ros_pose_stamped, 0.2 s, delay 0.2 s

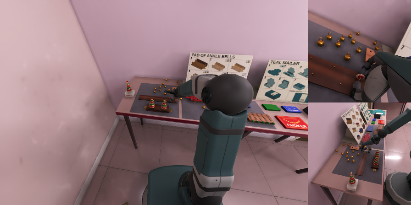R 620 43 3, 10 27 -96, 94 -34 0, 9, tips 17 29 107, 18 64 108, 6 43 74. Base. Camera 21 173 579, 70 0 -71, 0 -100 0
pose: {position: {x: 0.6203, y: 0.0425, z: 0.0027}, orientation: {x: -0.809, y: -0.569, z: -0.120, w: 0.085}}
gripper: {position: 0.0094}
thumb: {thumb_x: 0.0173, thumb_y: 0.0293, thumb_z: 0.1070}
index: {index_x: 0.0177, index_y: 0.0643, index_z: 0.1081}
middle: {middle_x: 0.0063, middle_y: 0.0433, middle_z: 0.0737}
base: {forward: 0.0000, left: 0.0000, turn_left: 0.000}

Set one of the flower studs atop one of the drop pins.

pose: {position: {x: 0.6205, y: 0.0423, z: 0.0011}, orientation: {x: -0.809, y: -0.569, z: -0.121, w: 0.085}}
gripper: {position: 0.0021}
thumb: {thumb_x: 0.0176, thumb_y: 0.0344, thumb_z: 0.1067}
index: {index_x: 0.0187, index_y: 0.0593, index_z: 0.1081}
middle: {middle_x: 0.0063, middle_y: 0.0436, middle_z: 0.0732}
base: {forward: -0.0002, left: 0.0000, turn_left: 0.000}
